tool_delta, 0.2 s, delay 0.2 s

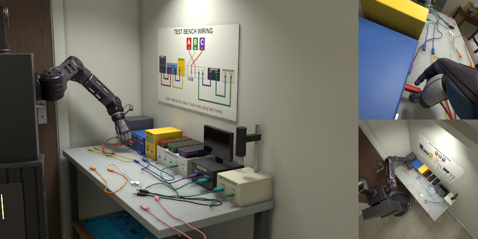R -234 475 1905, 23 95 21, 31 13 -94, 10, tips 11 24 104, 12 56 106, 6 38 55, -9 35 48, -19 35 44. Base. Camera 523, 0 19 98, 100 0 0

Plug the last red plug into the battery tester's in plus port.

R496501500501500494499t502500500i500499499m499499507r500499505l501498504 B500500500
